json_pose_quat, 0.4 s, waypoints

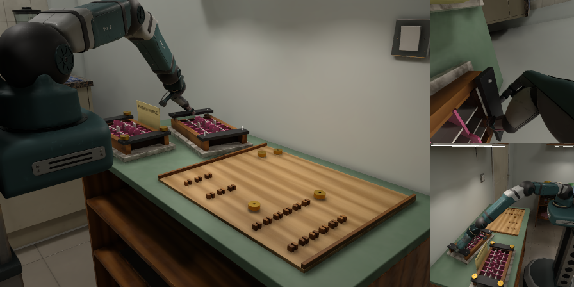R 718 468 899, 63 -14 -77, 22 97 0, 24, tips 16 17 124, 15 66 126, 7 45 62. Base. Camera -125 -663 1254, 61 72 -33, 76 -65 -1
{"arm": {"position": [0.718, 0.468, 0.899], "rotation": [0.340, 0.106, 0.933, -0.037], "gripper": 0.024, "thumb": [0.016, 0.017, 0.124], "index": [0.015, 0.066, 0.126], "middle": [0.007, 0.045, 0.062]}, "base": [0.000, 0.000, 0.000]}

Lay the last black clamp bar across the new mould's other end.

{"arm": {"position": [0.719, 0.466, 0.891], "rotation": [0.341, 0.107, 0.933, -0.037], "gripper": 0.010, "thumb": [0.017, 0.033, 0.121], "index": [0.018, 0.049, 0.120], "middle": [0.007, 0.045, 0.063]}, "base": [0.000, 0.000, -0.001]}
